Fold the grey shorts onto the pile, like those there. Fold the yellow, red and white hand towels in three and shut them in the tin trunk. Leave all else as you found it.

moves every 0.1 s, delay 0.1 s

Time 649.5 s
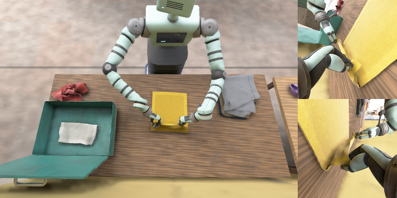C570 R507767298500572431600498497000t512529605i517537597m504538596e435718379 L553768303501598478600499500000t510465604i517467602m504456605e610732374

R501506519503500500500 L502509518505500500500
R501506519502500500500 L502508518505500501500
R501506519502500500500 L501508517504500501500
R501505520502500500500 L501508516504500500500
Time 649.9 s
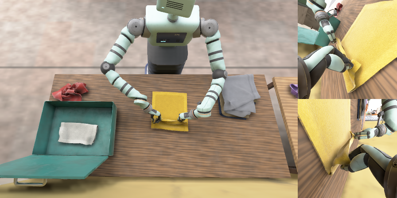C570 R508771306500575434600498497000t512529605i517537597m504538596e432720382 L553773310500599484600500500000t510465604i517467602m504456605e613736377

R501505520502500500500 L501507516504500500500
R500505519 L501506515503500500500
R501503517 L501505513503500500500
R501502514501500500500 L501504510
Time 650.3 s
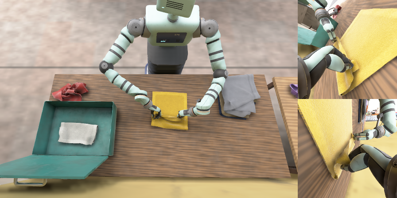C570 R508773314500576435600498497000t512529605i517537597m504538596e429723385 L554776316500599490600500500000t510465604i517467602m504456605e616739379

R500502511 L501502507501500500500
L501500504501500500500
hold
hold
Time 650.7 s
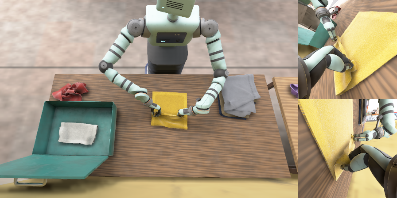C570 R508774316499577436600498496000t512529605i517537597m504538596e428724386 L554777318500600491600500500000t510465604i517467602m504456605e617740380

Lt504484493i500502498m499501498
R500498502 Lt498517501i500492502m500492499
Lt496526502m500491500
Li499492502m501488502
Lt497525499i500492501m500486502
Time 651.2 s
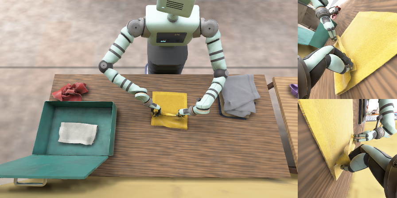C570 R508774316499577436600498496000t512529605i517536597m504538596e428724386 L554777318500600491600500500013t507480605i517460603m504448605e617740380

Li500492501m500486502
Li500492500m500487500
Li500491501m500487500
Li500490501m500487499
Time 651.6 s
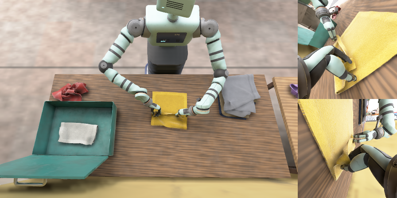C570 R508774316499577436600498497000t512529605i517536597m504538596e428724386 L554777318500600491600500500042t505497604i517452604m504433607e617740380

Li501490501m500487498
hold
hold
Li500499500
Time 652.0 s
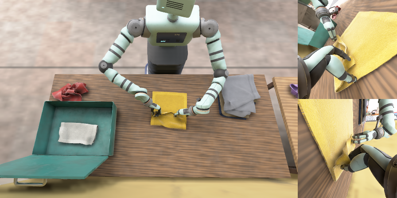C570 R508774316499577436600498497000t512529605i517536597m504538596e428724386 L554777318500600491600500500057t505499604i518441605m504418605e617740380

hold
Rt497497499i501504504m499505506
Rt496485499i501516507m499515508
Rt494477500
Rt495476499i500514504m500516506
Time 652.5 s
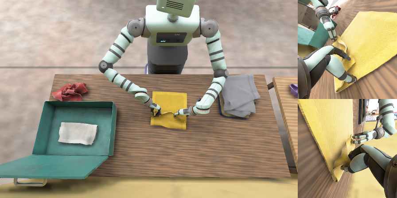C570 R508774316500577436600498497011t509522605i518545602m504546602e428724386 L554777318500600491600500500058t505499603i518440605m504417605e617740380

Ri500512502m500516504
Rm500516503
Rm500514501
Rm500514500
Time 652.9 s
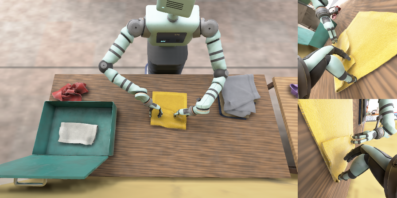C570 R508774316500577436600498497047t505502604i518559605m503565607e428724386 L554777318500600491600500500058t505499603i518440605m504417605e617740380

Rt500499500m500513499
Rm500512498
hold
Rm500504499
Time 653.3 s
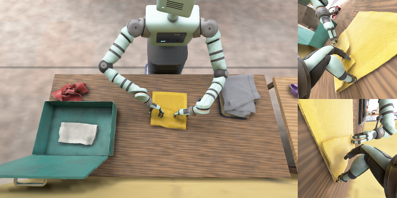C570 R508774316500577436600498497056t505501604i518560605m503581606e428724386 L554777318500600491600500500058t505499603i518440605m504417605e617740380

hold
L500498502
R500496504 L501494502
R499494508 L501489502
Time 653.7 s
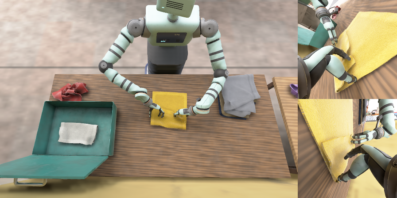C570 R508774317500577436600498496058t505501604i518560605m503583605e427724386 L554776318500600491600500500058t505499603i518440605m504417605e617739380

R499492511 L501485504
R500490512501500500500 L502484505
R500488512504500500500 L502484506498500500500
R500487512506499501500 L502484507496501500500
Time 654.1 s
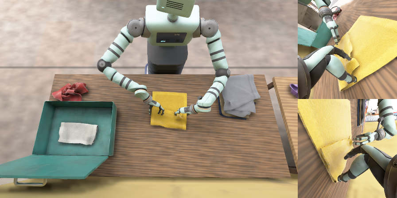C570 R508770321499578438600498496058t505501604i518560605m503583605e425721388 L555770320500599490600500500058t505499603i518440605m504417605e620737380

R501486512506499501500 L502485508495501500500
R500486512507500500500 L502486510495501500500
R500486511507500500500 L502487511496501500500
R500486510506500500500 L502489510497501500500
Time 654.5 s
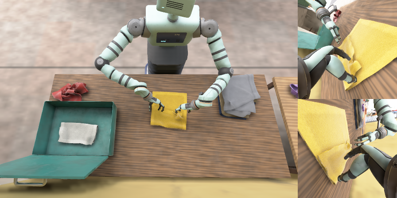C570 R508765326499584446600499497058t505501604i518560605m503583605e424715387 L555764323500598482600499499058t505499603i518440605m504417605e625736382

R501489508504500500500 L502491509497501500500
R501491506503500500500 L501493507
L500496504499500500500
hold
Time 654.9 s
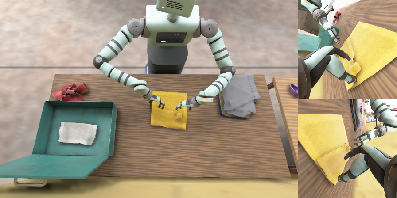C570 R508761329499587450600499497058t505501604i518560605m503583605e423712387 L556762326500598479600499498058t505499603i518440605m504417605e627736383

hold
hold
hold
R500498502501504498500t508502500i500499500m500497500 L499498500501499500500t508497501i500485500m500508500
R500498502503509497500t508507500m500491500 L497498498501498500500
